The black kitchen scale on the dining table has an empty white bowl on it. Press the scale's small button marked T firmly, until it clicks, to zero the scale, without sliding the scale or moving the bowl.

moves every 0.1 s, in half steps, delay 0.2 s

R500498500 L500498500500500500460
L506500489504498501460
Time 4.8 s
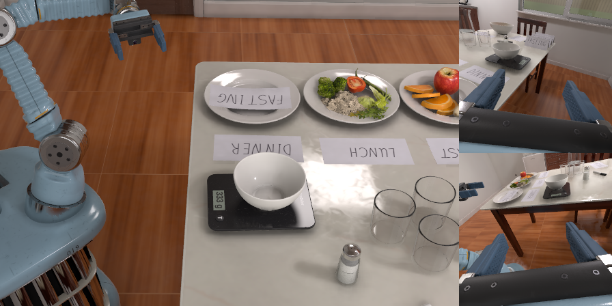C539 R374684479592525530530504405094e259697505 L451683572534512407406504466094e358681594

L514502468511496506460
L522506440521492510460
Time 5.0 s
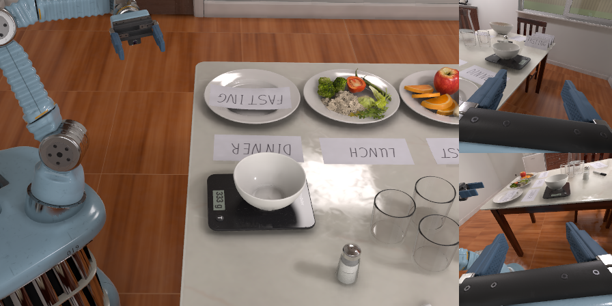C539 R374684479592525530530504405094e259697505 L451683572534512407406504466081e358681594

L531510416527490513460
L536516402529488512460
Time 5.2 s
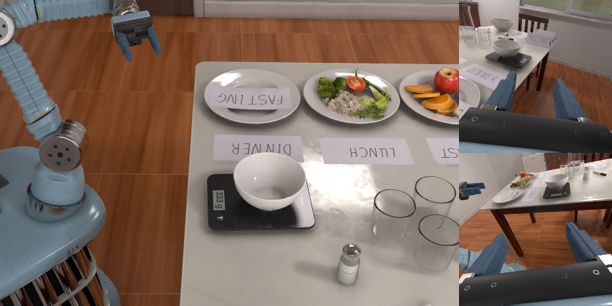C539 R374684480592525530530504405094e259697505 L452684568535517408406504465052e358680593

L539518395528486515469
L539520395525484513500
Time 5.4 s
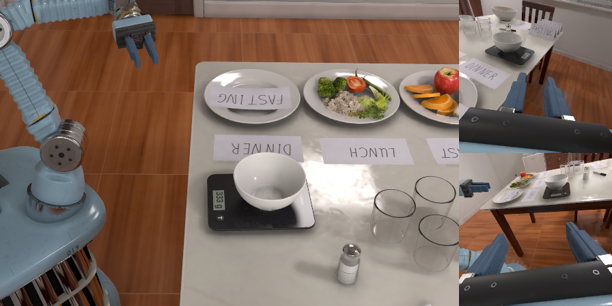C539 R374684479592525530530504405094e259697505 L455685559537528411407503462024e358679589

L537522396523486513500e511488438
L537524396521486512500
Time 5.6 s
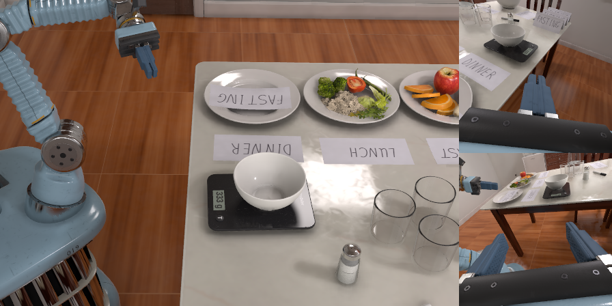C539 R374685479592525530530504405094e259697505 L459687549540538416409503458000e359678584

L537524398519486512500
L535524398517484511500
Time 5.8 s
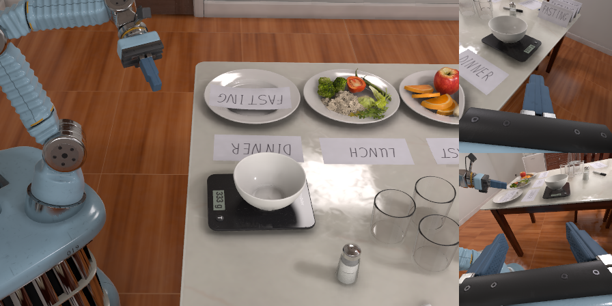C539 R374685479592525530530504405094e259697505 L463690539541546421411502454000e360677578

L535526398517484511500
L535528398515484511500e528494433
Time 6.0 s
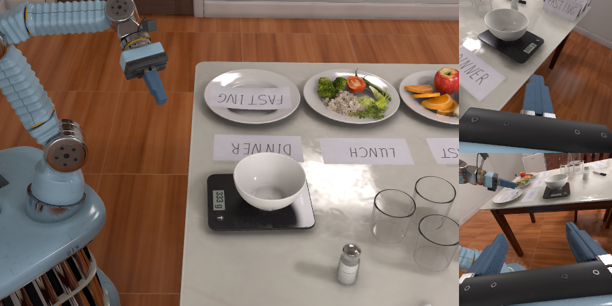C539 R374685479592525530530504405094e259698505 L466692529543553427413502450000e362675572

L537530398512484510500e533496425
L538530400512484510500
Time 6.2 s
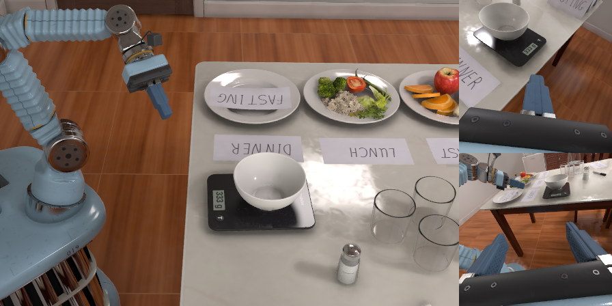C539 R374685479592525530530504405094e259698505 L470695519545558432416502446000e364675567

L538530402510482510500
L537530406510482510500
